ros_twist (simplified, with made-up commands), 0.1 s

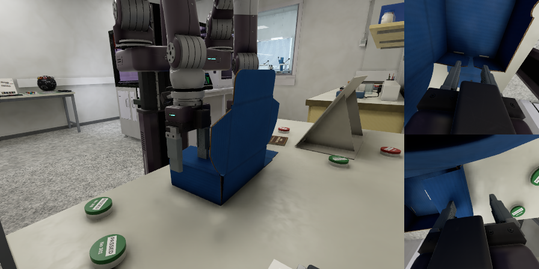R 441 -228 99, 1 -1 -100, 26 -97 1, 80. L 372 14 83, 0 0 -100, -97 -24 0, 48. Base. Camera 809 -464 283, -77 57 -28, 59 80 -2

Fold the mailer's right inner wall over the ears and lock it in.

right_twist: {linear: {x: -0.009, y: 0.015, z: -0.062}, angular: {x: 0.00, y: 0.00, z: 0.00}}
right_gripper: {position: 0.080}
left_twist: {linear: {x: 0.000, y: 0.000, z: 0.000}, angular: {x: 0.00, y: 0.00, z: 0.00}}
left_gripper: {position: 0.050}
cmd_vel: {linear: {x: 0.000, y: 0.000}, angular: {z: 0.00}}
